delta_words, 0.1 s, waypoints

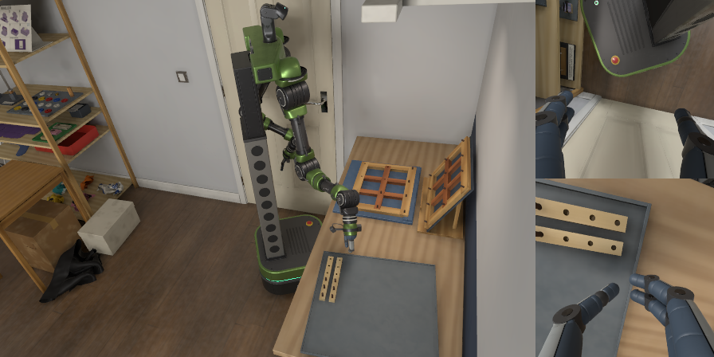R 185 1339 1214, -1 100 3, 1 -3 100, 13, tips 0 -16 146, 12 14 147, -12 14 146. L -40 1521 2088, 7 100 -2, -96 7 27, 126, tips 0 75 145, 12 -74 147, -12 -74 147. Base. Camera 2205, -8 60 80, 99 13 0

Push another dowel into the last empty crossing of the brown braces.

R left 69 down 5 near 119 tipnear 1 cw 2t500499500i500501500m500500500 L away 1 B500501500
